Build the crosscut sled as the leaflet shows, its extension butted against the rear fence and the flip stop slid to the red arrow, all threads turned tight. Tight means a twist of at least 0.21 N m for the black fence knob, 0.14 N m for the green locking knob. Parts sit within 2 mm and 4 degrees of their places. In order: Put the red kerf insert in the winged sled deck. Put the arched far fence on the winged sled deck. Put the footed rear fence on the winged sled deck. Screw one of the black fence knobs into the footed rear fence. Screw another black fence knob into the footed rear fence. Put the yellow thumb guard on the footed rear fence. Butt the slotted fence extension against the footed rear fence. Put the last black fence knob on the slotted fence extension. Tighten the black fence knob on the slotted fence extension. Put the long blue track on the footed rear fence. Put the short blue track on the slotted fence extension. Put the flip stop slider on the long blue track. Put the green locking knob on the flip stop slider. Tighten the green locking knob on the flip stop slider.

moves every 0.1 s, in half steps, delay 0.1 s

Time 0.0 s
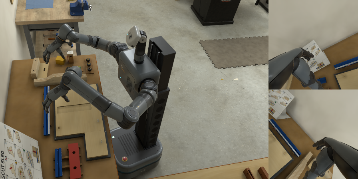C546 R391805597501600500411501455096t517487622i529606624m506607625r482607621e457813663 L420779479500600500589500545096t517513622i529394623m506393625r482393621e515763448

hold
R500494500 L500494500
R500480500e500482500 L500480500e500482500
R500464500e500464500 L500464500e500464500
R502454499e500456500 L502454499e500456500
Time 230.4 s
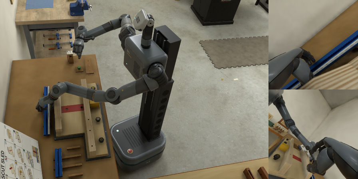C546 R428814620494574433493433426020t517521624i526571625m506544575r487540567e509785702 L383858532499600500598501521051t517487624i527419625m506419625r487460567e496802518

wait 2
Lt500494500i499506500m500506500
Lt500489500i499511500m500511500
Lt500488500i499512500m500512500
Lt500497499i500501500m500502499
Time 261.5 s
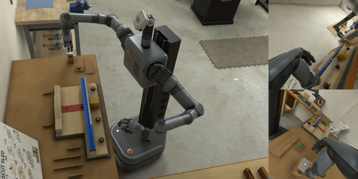C546 R405828663499600503521503402064t517507624i527587625m506588625r487540567e483783696 L514814469439574529567567468048t517486623i527421624m506421624r487460567e620810504

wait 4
R502498499
hold
R500500500
hold
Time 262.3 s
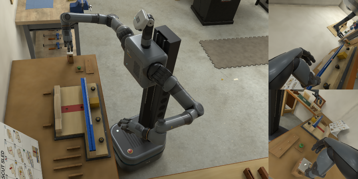C546 R405828663499600503521503402064t517507624i527587625m506588625r487540567e483783696 L514814469439574529567567468048t517486623i527421624m506421624r487460567e620810504

hold
R498520501
R495542504502498499500
R494552505
R495552503500498500500
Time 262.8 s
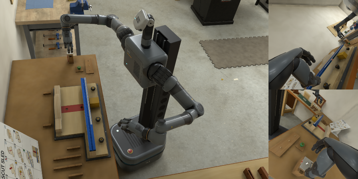C546 R405831664499600503521503402064t517507624i527587625m506588625r487540567e482785696 L514814469439574529567567468048t517486623i527421624m506421624r487460567e620810504

R498544501
R500530500
R500516500
hold
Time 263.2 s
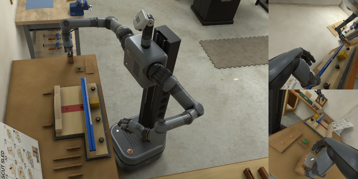C546 R404842664500600504522504403064t517507624i527587625m506588625r487540567e482788695 L514814469439574529567567468048t517486623i527421624m506421624r487460567e620810504

hold
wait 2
Rt500504500i499494500m500494500
Rt500510500i499489500m500489500
Rt500511500i499488500m500488500
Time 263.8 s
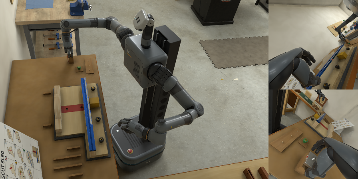C546 R404843664499600504522504403062t517507624i527586625m506586625r487540567e482788695 L514814469439574529567567468048t517486623i527421624m506421624r487460567e620810504

Rt500510500i499490500m500489500
Rt500497500m500495500
Rt500502499i500498499m500498499
Rt501516497i499493498m500493497r500500498
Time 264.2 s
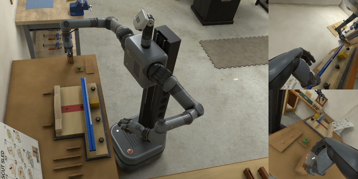C546 R404843664499600504522504403042t517516624i526574625m506575625r487540567e482788695 L514814469439574529567567468048t517486623i527421624m506421624r487460567e620810504

Rt503529493i499487497m500487495r500500497
Rt503530492i499484496m500484495
Rt503530492i498481496m500482494r500500497
Rt503528493r500500497
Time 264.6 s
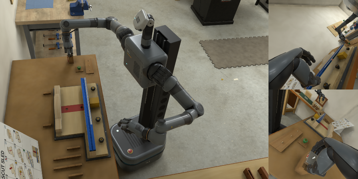C546 R404843664500600504522504403038t516519623i526574624m506575624r487540564e482788695 L514814468439574529567567468048t517486623i527421624m506421624r487460567e620810504

Rt504527493m500483495
Rt504525494i499484496m500485495r500500497
R499490503t504521496i499487498m500488497e502486504
R499474503t503519497i499489498m500489497r500501497e500480504
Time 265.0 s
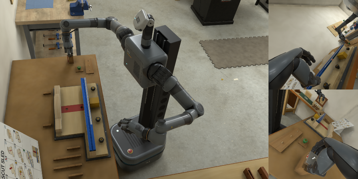C546 R404843664500600503522503403038t516519623i526573625m506574624r487540561e481788695 L514814468439574529567567468048t517486623i527421624m506421624r487460567e620810504

R499458483500504500500t502517497i499488498e502486504
R494452454500512500500t502517497i499490498m500492498r500501498e498490501
R485452423498518501500t502516497i499491498r500501498e490486498
R479456401499518503500t502515497m500493498
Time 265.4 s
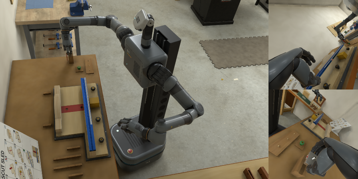C546 R403835660500600504518504402039t516517624i526572625m506572624r487541558e481785695 L514814469439574529567567468048t517486623i527421624m506421624r487460567e620810504

R478462389499518503500t502514498r500501499
R476466385498518501500t501515498
R478468384498518501500t502517497m500492498
R478468384497518504500t502518497i499490498
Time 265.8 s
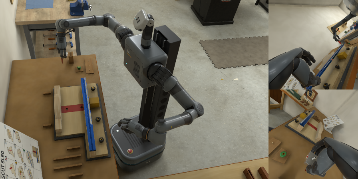C546 R398827636499600504504504400039t517516624i526572625m506572625r486543556e475781693 L514814469439574529567567468048t517486623i527421624m506421624r487460567e620810504

R476470385497518504500t502519497
R476470385496516502500
R475472383496516502500
R475474383497516504500
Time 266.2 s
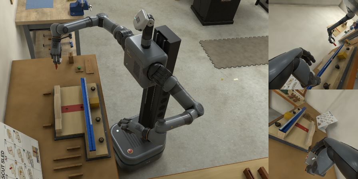C546 R393821614499600504492504400039t517517624i526572625m506572625r486543556e463778685 L514814469439574529567567468048t517486623i527421624m506421624r487460567e620810504

R475474383499516503500t501517497i499491498
R475474383499516503500
R474474381497516504500
R474476381497516504500
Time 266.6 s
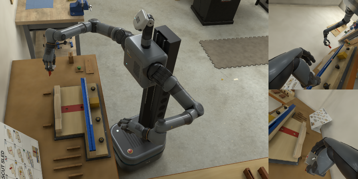C546 R386815585498600504479504402039t516517624i526572625m506572625r486543556e450783671 L514814469440574529567567468048t517486623i527421624m506421624r487460567e620810504

R475478379499516503500
R476478381499516503500
R477480382499516503500
R478484389499514503500
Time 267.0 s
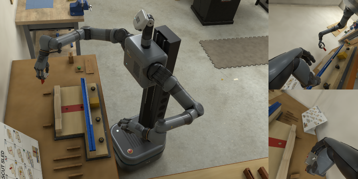C546 R380810559498600504467503406039t516517624i526572625m506572625r486543556e439785650 L514814469440574529567567468048t517486623i527421624m506421624r487460567e620810504

R479488401499512503500
R482492416499512503500
R486498434499510503500
R491506453
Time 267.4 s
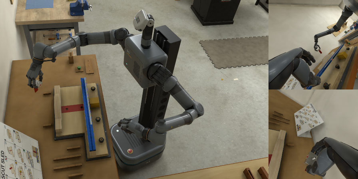C546 R376807538498600504458503409039t516517624i526572625m506572625r486543556e434783629 L514814468439574529567567468048t517486623i527421624m506421624r487460567e620810504

R495506471
R497504488499500503500
R499500498
hold
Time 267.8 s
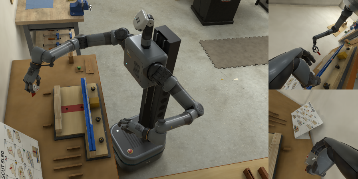C546 R374808530497600504456502410039t516517624i526572625m506572625r486543556e434782622 L514814468439574529567567468048t517486623i527421624m506421624r487460567e620810504

hold
hold
B500500501
B500500510
B500500525
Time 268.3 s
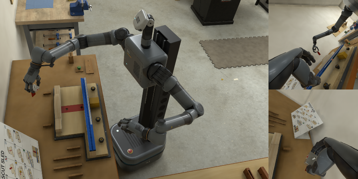C546 R374808530497600504456502410039t516517624i526572625m506572625r486543556e434783623 L514814468439574529567567468048t517486623i527421624m506421624r487460567e620810504

R503498496 L504500498 B500500534
B500500529
B498500513
R498500505 L497498504 B488500500
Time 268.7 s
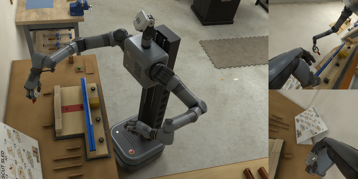C546 R380808516496600503464502407039t516517624i526572625m506572625r486543556e432783613 L524814465437574524570567474048t517486623i527421624m506421624r487460567e627810510

B473500495
B460500496
L512496507 B452500498
B449500499
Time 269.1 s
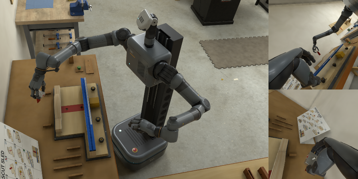C546 R387810522497600504463502407039t516517624i526572625m506572625r486543556e440783619 L531814472438575524570567474048t517486623i527421624m506421624r487460567e635810516

B455500499
B467500499
B482500499
B495500503
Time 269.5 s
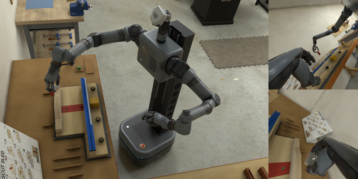C546 R405808534496600503463501407039t516517624i526572625m506572625r486543556e456783630 L549814483437574524569567474048t517486623i527421624m506421624r487460567e651810527

B500500514
B501500529
R505496497t503516497m500493498 B501500543
L509498500 B500500554
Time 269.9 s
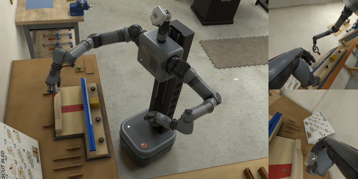C546 R407809528497600503466502406039t516517624i526572625m506572625r486543556e457783627 L553814482437574522571567476048t517486623i527421624m506421624r487460567e655810530

R505496497 B500500562
R501500497 B500500568
R499500498t501518497i499490498 L500500500 B500500572
B500500574
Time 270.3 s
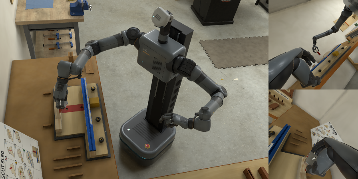C546 R425808498496600502484502401039t517517623i526572625m506572625r486543556e455783604 L577814480434574510574567490048t517486623i527421624m506421624r487460567e668810545

B500500574
B500500569
B500500563
B500500554
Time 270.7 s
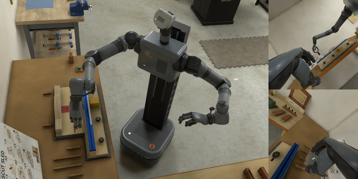C546 R450808470495600502504502400039t517517623i526572625m506572625r486543556e459783577 L602814482433574497574567504048t517486623i527421624m506421624r487460567e679810567

B500500543
R496498502 B500500531
L496500502 B500500517
R496500502 L496500500
